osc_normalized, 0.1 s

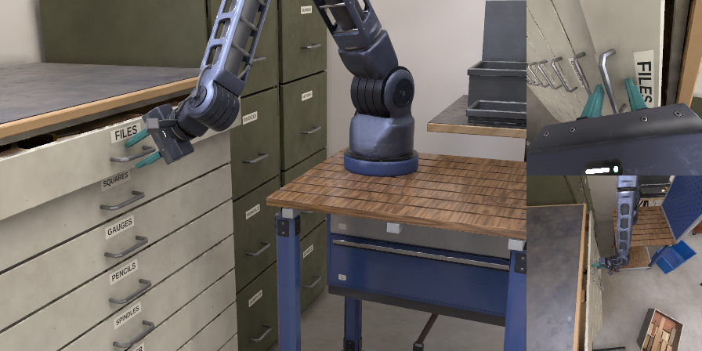R 485 532 990, 87 0 -50, 50 0 87, 39. Camera -384 1650 1328, 44 -86 -27, -89 -45 -2

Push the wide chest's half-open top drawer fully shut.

[0.041, 0.001, 0.000, 0.000, 0.000, 0.000, 0.28]
